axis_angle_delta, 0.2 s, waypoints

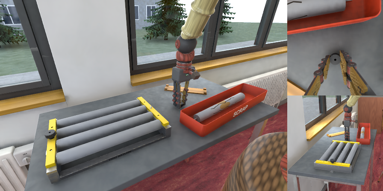R 522 -204 876, 1 -1 -100, 25 97 0, 28. Camera 141 354 1254, 68 -57 -46, -66 -75 -3

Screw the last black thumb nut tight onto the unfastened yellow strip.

position: 0.0 0.0 0.0; gripper: 1.9
